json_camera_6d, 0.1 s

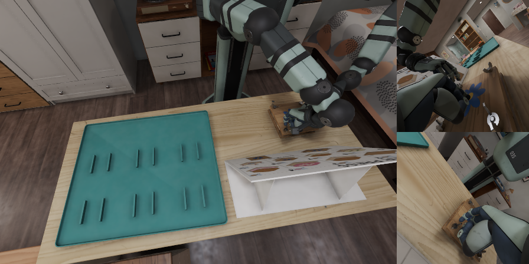R 329 -11 633, 9 62 78, -11 -78 62, 7, tips 17 37 67, 18 67 105, 3 45 105, -8 34 55. L 386 -65 698, -41 59 70, 72 -26 64, 0, tips 18 -37 68, 14 -42 105, 5 -37 63, -9 -34 56. Base. Camera 619, -4 -52 -85
{"right": {"position": [0.329, -0.011, 0.633], "rotation": [-0.990, 0.140, 0.001, -0.109, -0.776, 0.622], "gripper": 0.007, "thumb": [0.017, 0.037, 0.067], "index": [0.018, 0.067, 0.105], "middle": [0.003, 0.045, 0.105], "ring": [-0.008, 0.034, 0.055]}, "left": {"position": [0.386, -0.065, 0.698], "rotation": [-0.561, -0.767, 0.312, 0.718, -0.263, 0.644], "gripper": 0.000, "thumb": [0.018, -0.037, 0.068], "index": [0.014, -0.042, 0.105], "middle": [0.005, -0.037, 0.063], "ring": [-0.009, -0.034, 0.056]}, "base": [0.000, 0.000, 0.000]}

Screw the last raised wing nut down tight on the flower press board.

{"right": {"position": [0.326, -0.003, 0.640], "rotation": [-0.989, 0.147, -0.004, -0.118, -0.775, 0.621], "gripper": 0.007, "thumb": [0.018, 0.037, 0.068], "index": [0.018, 0.067, 0.105], "middle": [0.003, 0.045, 0.105], "ring": [-0.008, 0.034, 0.055]}, "left": {"position": [0.387, -0.058, 0.710], "rotation": [-0.566, -0.766, 0.305, 0.723, -0.283, 0.630], "gripper": 0.000, "thumb": [0.018, -0.038, 0.068], "index": [0.011, -0.050, 0.106], "middle": [0.005, -0.036, 0.063], "ring": [-0.009, -0.034, 0.055]}, "base": [0.000, 0.000, 0.000]}
